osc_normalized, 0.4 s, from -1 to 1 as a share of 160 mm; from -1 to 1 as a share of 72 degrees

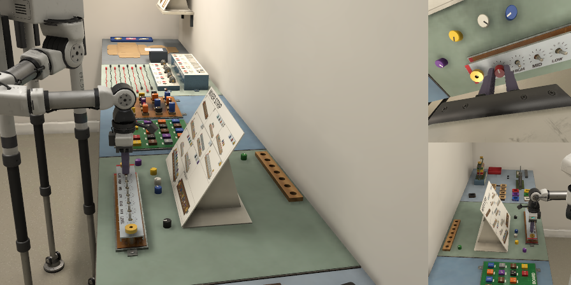R 581 -86 64, 0 0 -100, 65 -76 0, 21. Base. Camera 1445 -987 670, -48 79 -39, 84 54 4

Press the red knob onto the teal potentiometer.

[0.000, 0.000, 0.000, 0.000, 0.000, 0.000, 0.44, 0.000, 0.000, 0.000]
